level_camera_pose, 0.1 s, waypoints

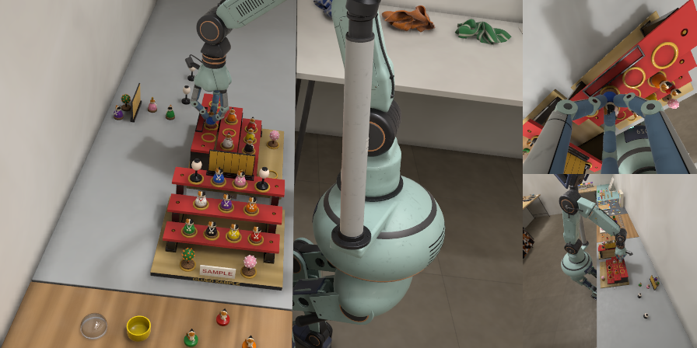R -30 906 1336, 2 100 -3, 96 -1 29, 13, tips 0 -14 146, 13 7 146, -13 8 146. Base. Camera 1808, 7 63 77, 99 -11 0
R492726584502600497596499529013t500500500i500500500m500500500 B500500500

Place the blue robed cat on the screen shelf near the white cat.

R493728583502600497596499529000t500511495i486493492m516492491
